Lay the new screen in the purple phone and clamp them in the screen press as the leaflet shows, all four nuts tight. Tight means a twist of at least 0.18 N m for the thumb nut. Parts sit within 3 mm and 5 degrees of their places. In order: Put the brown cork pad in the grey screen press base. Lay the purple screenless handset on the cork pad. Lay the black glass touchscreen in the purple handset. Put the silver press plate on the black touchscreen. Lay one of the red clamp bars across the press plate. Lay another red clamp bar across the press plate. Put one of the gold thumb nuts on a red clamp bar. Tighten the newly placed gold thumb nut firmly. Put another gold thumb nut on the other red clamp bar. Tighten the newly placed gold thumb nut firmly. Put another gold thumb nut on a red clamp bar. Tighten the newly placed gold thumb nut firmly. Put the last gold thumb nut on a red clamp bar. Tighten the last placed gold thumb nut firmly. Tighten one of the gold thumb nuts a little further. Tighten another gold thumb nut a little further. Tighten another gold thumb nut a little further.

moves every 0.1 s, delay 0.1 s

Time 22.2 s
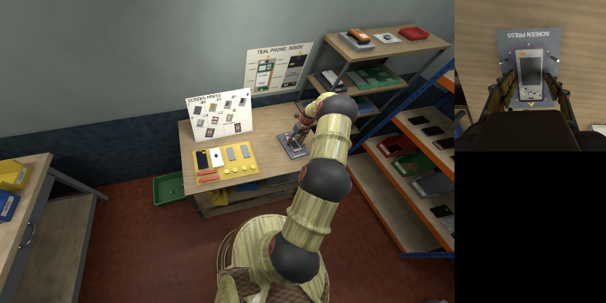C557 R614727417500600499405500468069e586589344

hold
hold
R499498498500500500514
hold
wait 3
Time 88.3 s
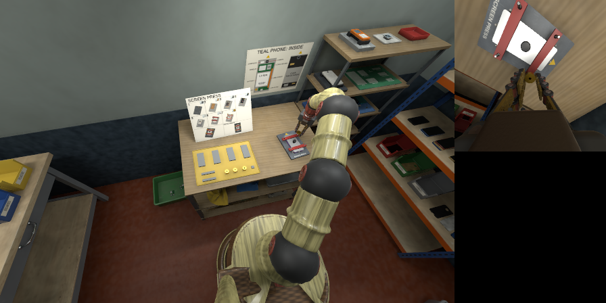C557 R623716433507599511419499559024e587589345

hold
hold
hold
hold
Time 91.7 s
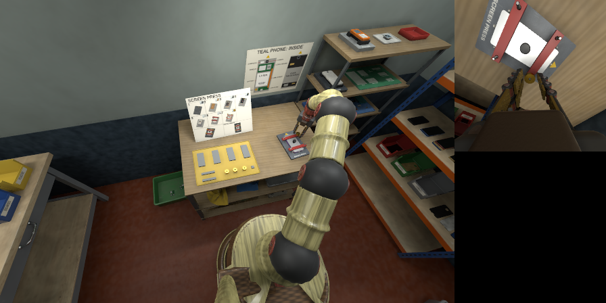C557 R622720432504600505419500559034e587593347

hold
R499497498
hold
hold
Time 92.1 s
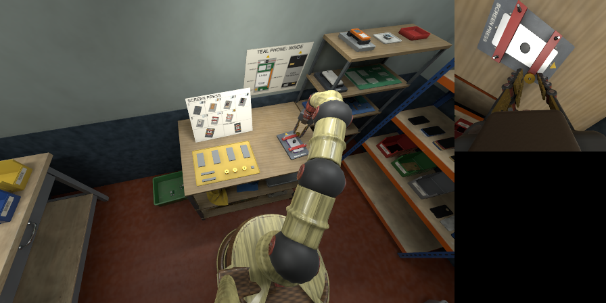C557 R622720432499600499419500559034e588597348

hold
hold
R500499500
R500500500
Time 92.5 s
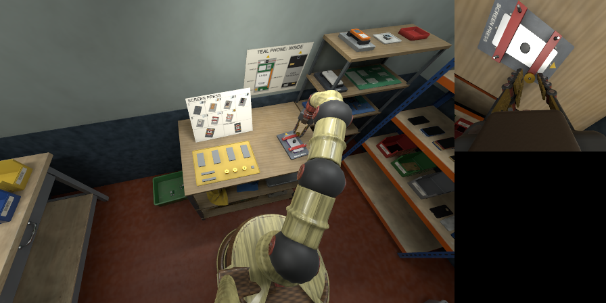C557 R622720432499600499419500559034e589598348

hold
hold
hold
R499498498500500500483
hold
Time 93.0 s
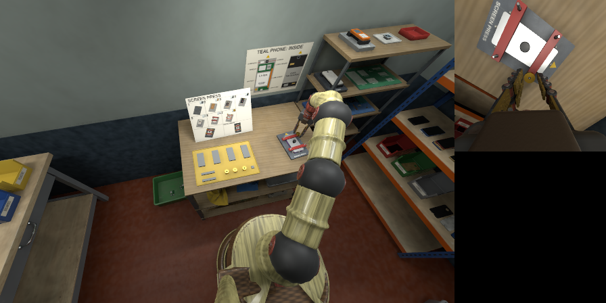C557 R623720433499600499419500559034e589598348

hold
hold
hold
hold
hold
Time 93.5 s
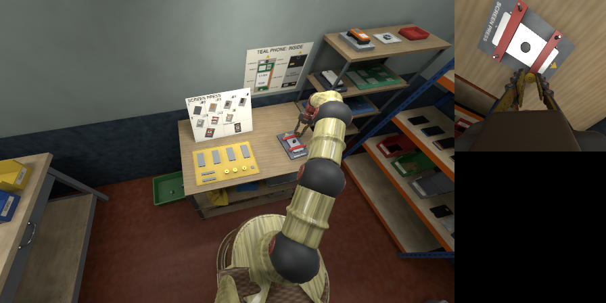C557 R623720432499600499419500559025e589598348

hold
R499497500501500500492
hold
R499497500500509500500
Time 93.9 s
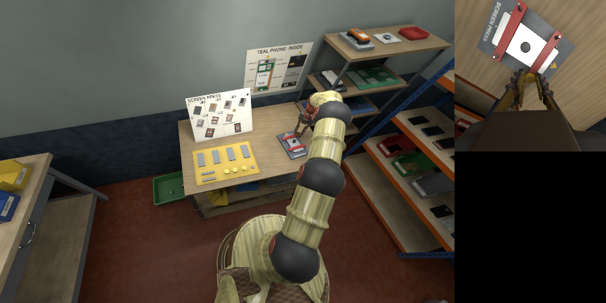C557 R623720432499600499419500559024e589598349

R499497500500530499500
R499497500500549499500
R499497500501558499500
R499497500501560500500
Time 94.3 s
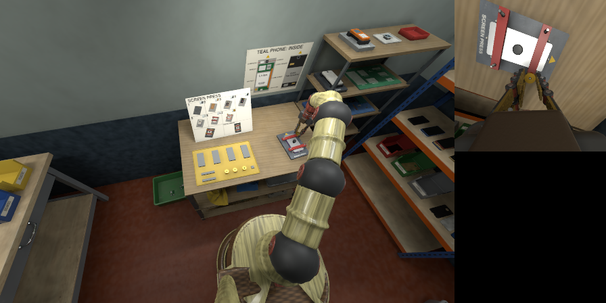C557 R623720433500600499444501583024e589598349

R499497500500560500500
R500497500500560500500
R500497500500560500500
R500497500501561500500
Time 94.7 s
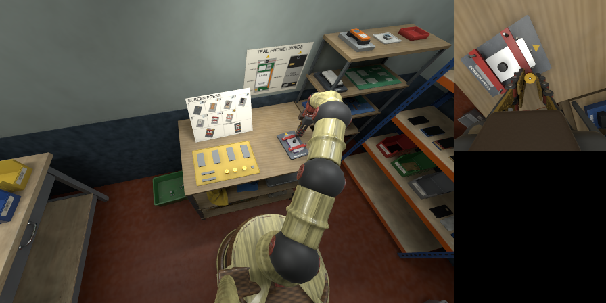C557 R623720433500600499522501597024e589598349

R500497500501561500500
R500497499500560500500
R499497499500560500500
R499497499500560500500
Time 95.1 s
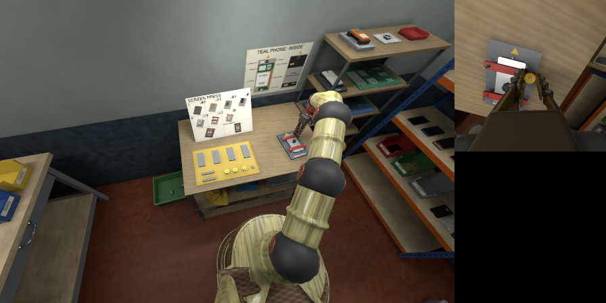C557 R623720433500600499587501550024e589599349

R499497499500560499500
R499497499500560499500
R499497499500559499500
R499497499501559500500
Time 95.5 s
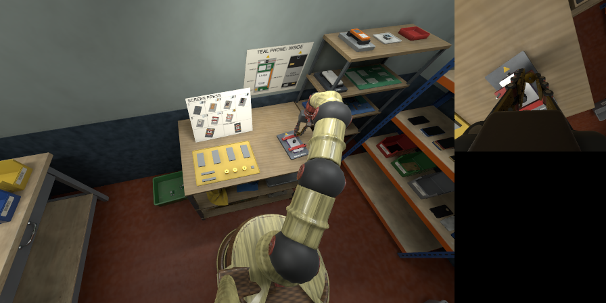C557 R623721432500600498595500470024e589599348

R499497499501559500500
R499497499500560500500
R499497499500560500500
R499497499500560499500
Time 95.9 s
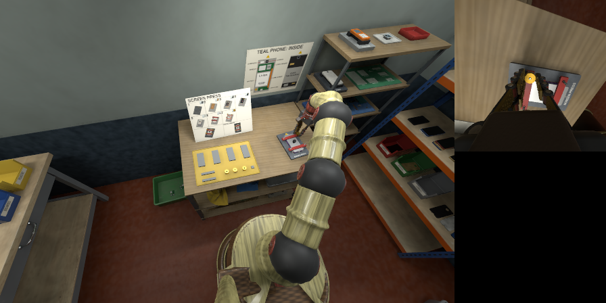C557 R623721432500600499543499410024e589599348

R498497499500560499500
R498497499500560500500
R498497499500559500500
R498497499500559500500
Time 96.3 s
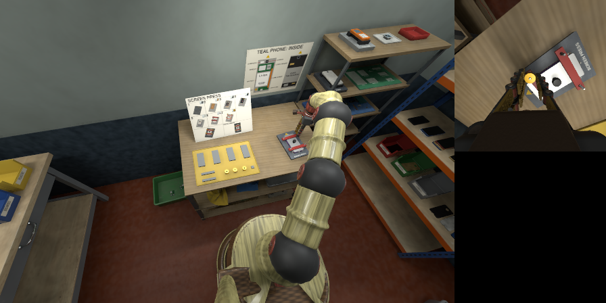C557 R623721432500600499462499407024e589598348

R498497500500559500500
R498497500500560500500
R499497500500560500500
R499497500500551500500
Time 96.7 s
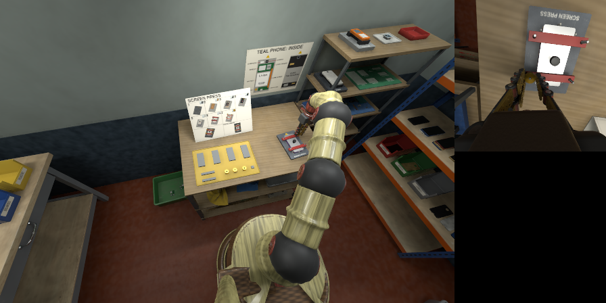C557 R623721432500600499407499464024e588599348

R499497500501530500500
hold
hold
R499497500500500500500
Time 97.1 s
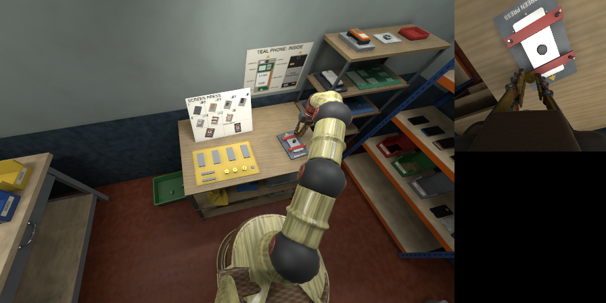C557 R623721432499600499401500511024e589599348

hold
hold
R499497500501499500510
hold
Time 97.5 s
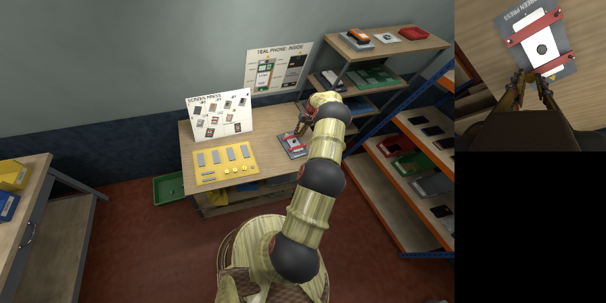C557 R623721432499600499401500511024e589599348

hold
hold
hold
hold
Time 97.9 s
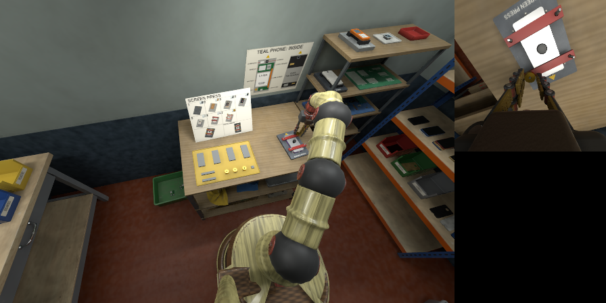C557 R623720433499600499401500511032e589599348

R499499497500498500500
R499498497500482500500
R499498498500460500500
R499498498500445500500
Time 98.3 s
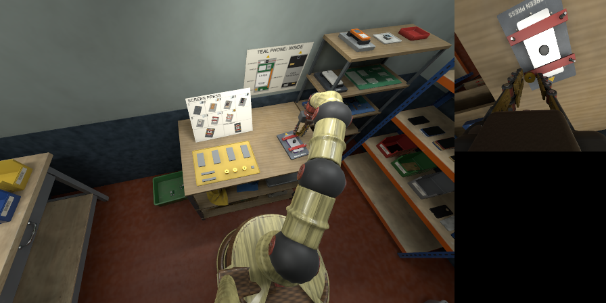C557 R623720432499600499400499495034e589598348

R499498498500440500500
R499498498500440500500
R499498499501440500500
R499498499501441500500
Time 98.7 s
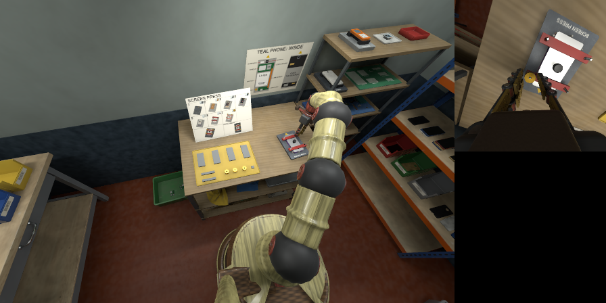C557 R623720432500600499435499424034e589599348

R500498498500441500500
R500498498500441500500
R500498498500440500500
R500498499500440500500
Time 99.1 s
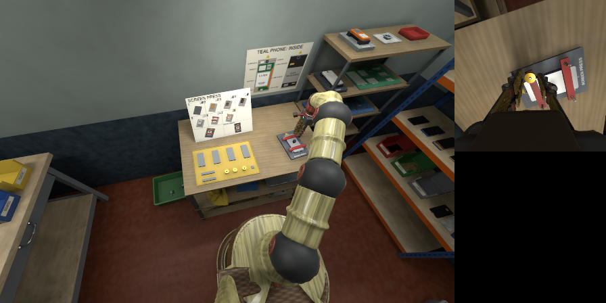C557 R623721432500600499511499401034e589599348

R500497499500441500500
R499498499500441500500
R499498499501441500500
R499498499501440500500
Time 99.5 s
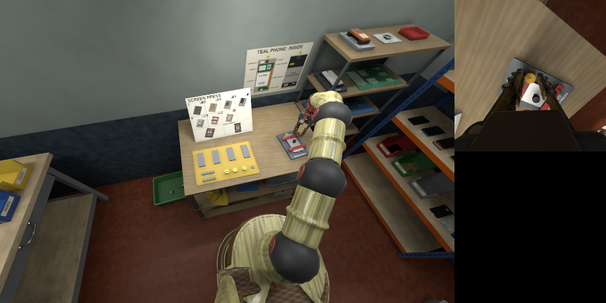C557 R623720432500600499581499441034e589599348

R499498499500440500500
R499497499500440500500
R499498499500441500500
R499498499501441500500
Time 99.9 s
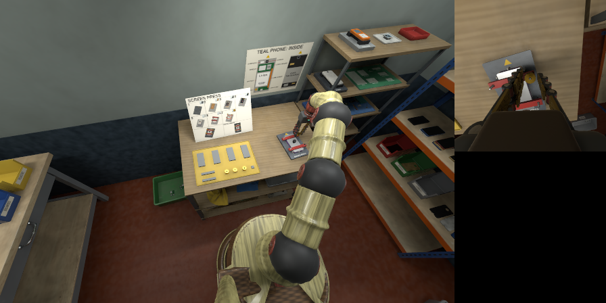C557 R623720433499600499598501519034e589599348

R499498499501441500500
R499498499500440499500
R499498499500440499500
R498498499500440500500
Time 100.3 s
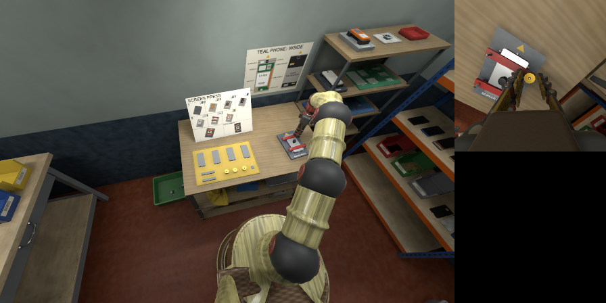C557 R623720433500600499553501585034e589599348

R499498499500441500500
R499497499500441500500
R498498499501441500500
R498498499501441500500
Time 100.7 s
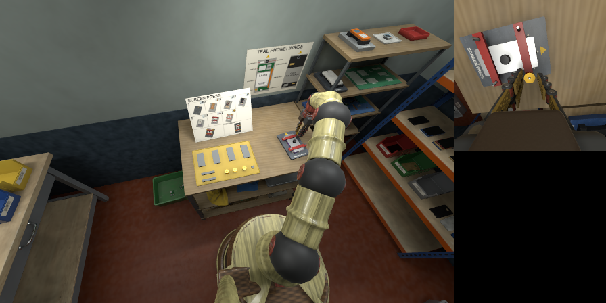C557 R623720433500600499474501597034e589599348

R499498498500442500500
R499497498500459500500
R499498498500481500500
hold
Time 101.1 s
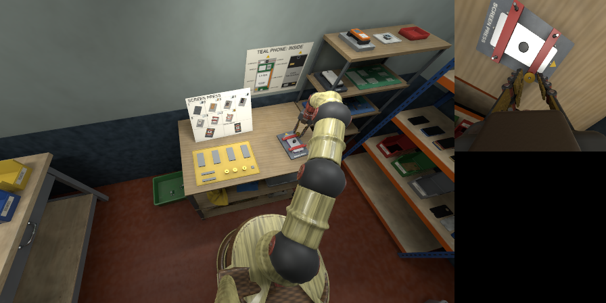C557 R623720433500600499420500560034e589599348

hold
R499498499500500500500
hold
hold
hold
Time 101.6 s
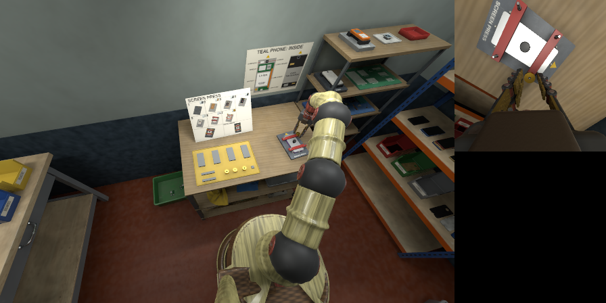C557 R623721433500600499419500559034e589599348

hold
R499496498
hold
hold
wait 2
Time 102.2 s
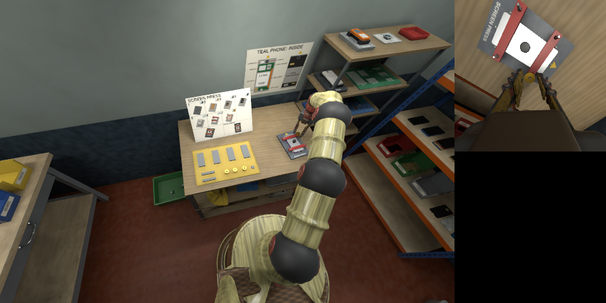C557 R623720433500600499419500559034e588598348

R499498498500500500483
hold
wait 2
R499498499
hold
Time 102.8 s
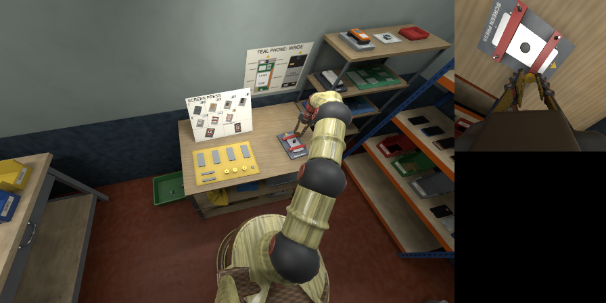C557 R623720432500600499419501559026e589598348

hold
hold
R498498500500501500500
R498498500501518500500
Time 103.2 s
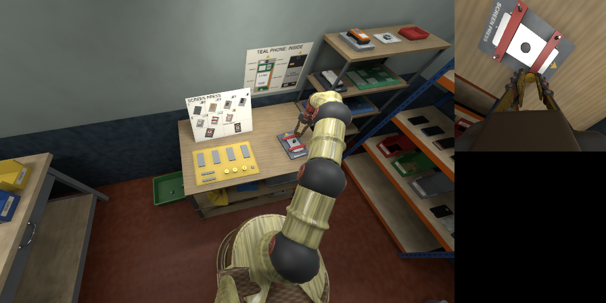C557 R623720432500600499419501559025e588599348

R498498500501540500500
R498498499501556500500
R499498500500560500500
R499498500500560500500
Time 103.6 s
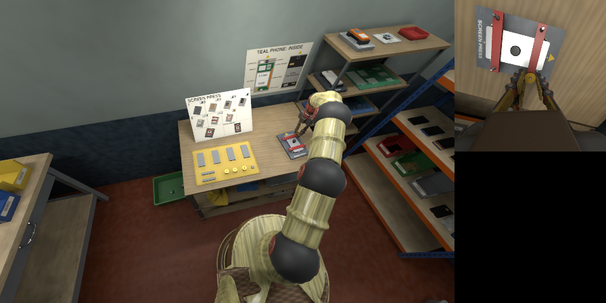C557 R623720433500600499453501588024e588598348

R499498500500560500500
R499498500501560500500
R499498499501561500500
R499498499500561500500
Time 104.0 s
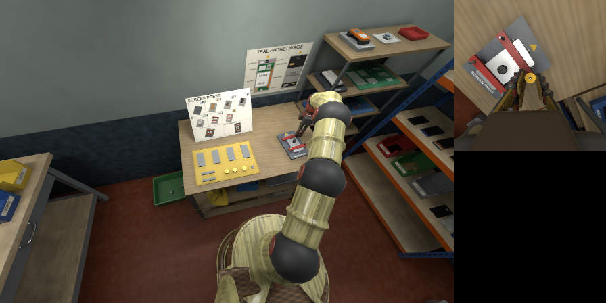C557 R623720433500600499532501595024e588599348

R499498499500560500500
R499498499500559500500
R499498499500560500500
R499498499500560500500
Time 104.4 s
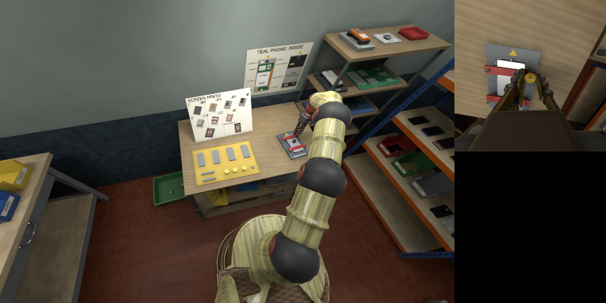C557 R623720432500600499591501540024e589599348

R499498498500560500500
R499498498500559500500
R499498498500559500500
R499498498500560500500
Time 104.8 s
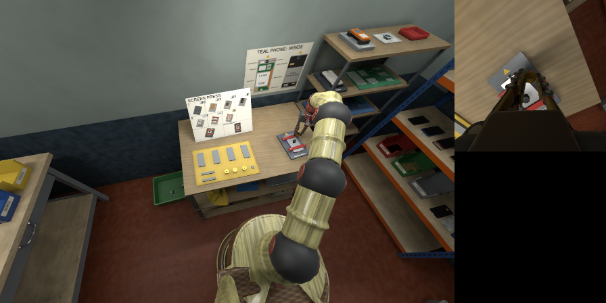C557 R623720432500600499592500460024e589599348

R499498498500560500500
R499498498500560499500
R498498498500559499500
R498498498500559500500
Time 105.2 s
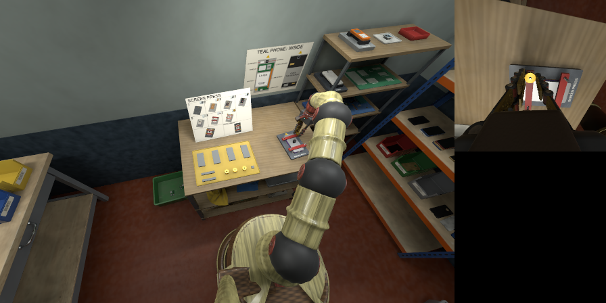C557 R623720432500600499533499406024e589599348

R498498498500559500500
R498498498500560500500
R498498498500560500500
R498498498500560500500
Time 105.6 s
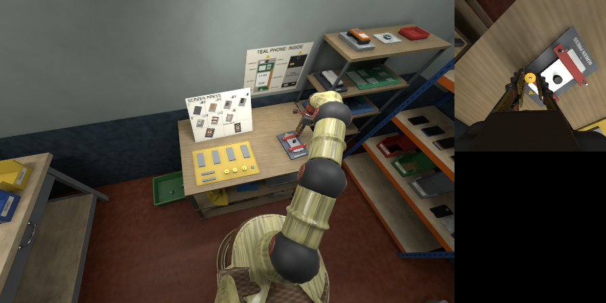C557 R623720432500600499454499411024e588598348

R498498498500559500500
R498498499500559500500
R498498499500558500500
R498498499500542500500
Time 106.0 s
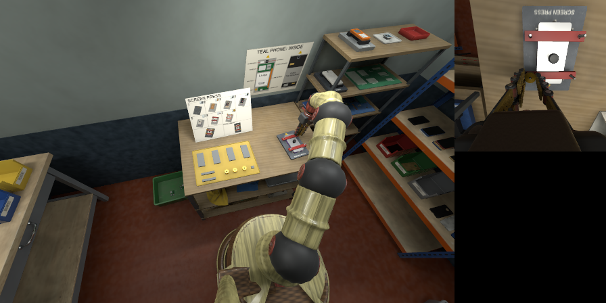C557 R623720432500600499404500474024e588598348

hold
R498498499500504500500
hold
hold
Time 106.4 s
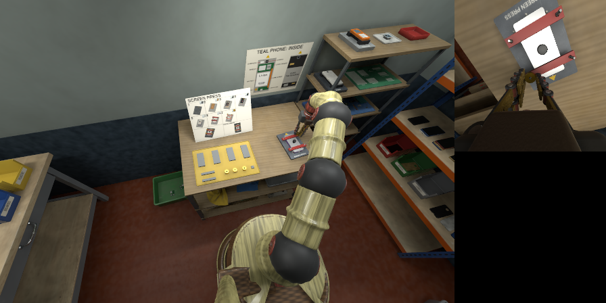C557 R623720432500600499401500511024e588599348

R498498499500500500510
hold
hold
hold
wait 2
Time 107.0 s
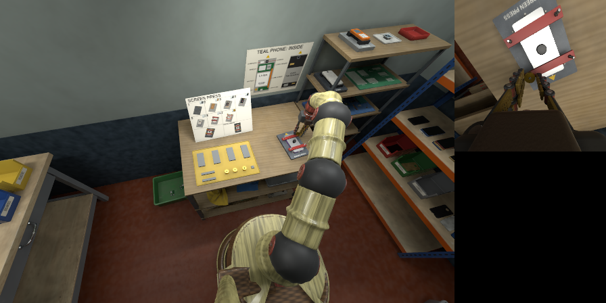C557 R623721432500600499401500511032e588599348

R499497498500491500500
R499497498500470500500
R499498498500451500500
R499498498500442500500
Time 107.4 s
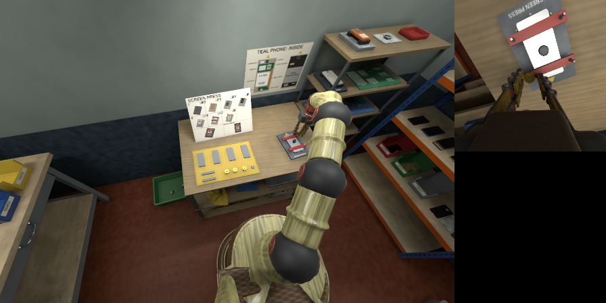C557 R623720432500600499400500495034e588598348

R499498498500440500500
R499498499500440500500
R500498498500440500500
R500498499500441500500
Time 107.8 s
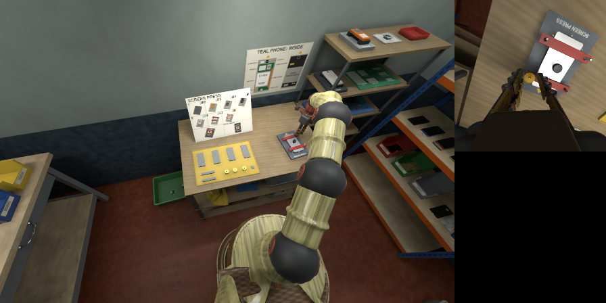C557 R623720432500600499435499424034e588598348

R500497498500441500500
R499498499500441500500
R499498499500440500500
R500498499500440500500
